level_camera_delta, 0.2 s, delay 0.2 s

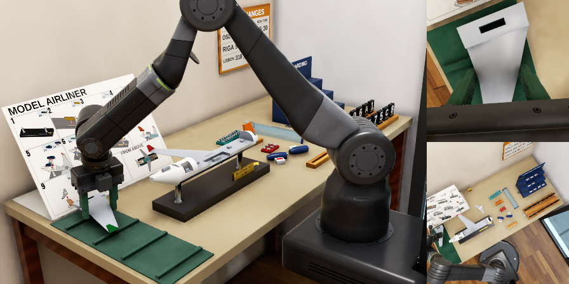R -292 560 1051, -10 98 14, 82 0 58, 59. Base. Camera 596, -1 36 93, 100 4 0

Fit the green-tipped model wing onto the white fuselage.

R502409500500500500490 B500500500
